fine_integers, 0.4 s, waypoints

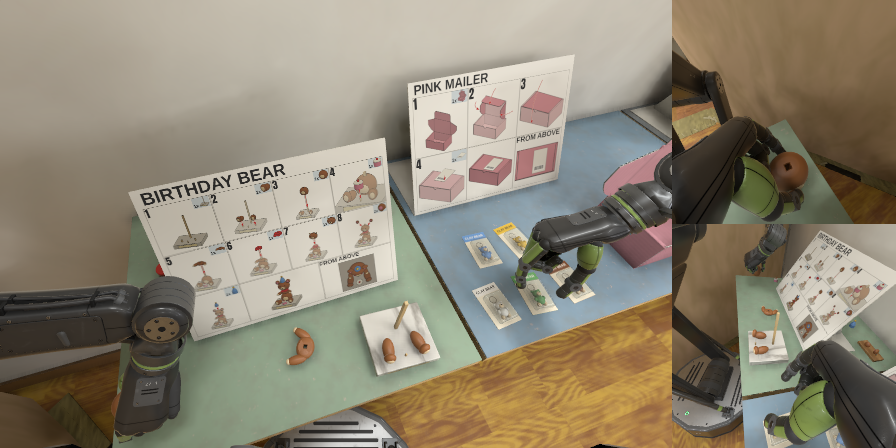R 320 -325 164, -41 11 -91, 26 97 0, 28, tips 15 17 125, 15 77 125, 7 43 74, -10 41 66, -21 39 59. L 173 318 57, 12 53 -84, 97 11 21, 27, tips 15 -18 124, 14 -76 125, 6 -44 65, -10 -41 57, -22 -41 52. Base. Head 0 53. Camera 95 -1 627, 60 0 -80, 0 -100 0
31984,-32477,16413,-3518,-26842,-726,2774,1462,1727,12471,1485,7663,12535,661,4340,7436,-978,4059,6619,-2146,3930,5937,17253,31834,5653,-17960,-21363,-7279,2695,1526,-1793,12425,1437,-7596,12506,609,-4379,6452,-976,-4104,5736,-2154,-4126,5201,0,0,0,0,9291

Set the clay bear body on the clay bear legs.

31998,-32488,16403,-3517,-26842,-731,2805,1470,1708,12471,1460,7719,12529,662,4341,7447,-985,4020,6533,-2127,3931,5941,17882,30687,6169,-16901,-21976,-7063,1249,1615,-3257,12154,1615,-6138,12233,609,-4555,6222,-1066,-4264,5579,-2112,-4181,5096,35,-27,-2,82,9301
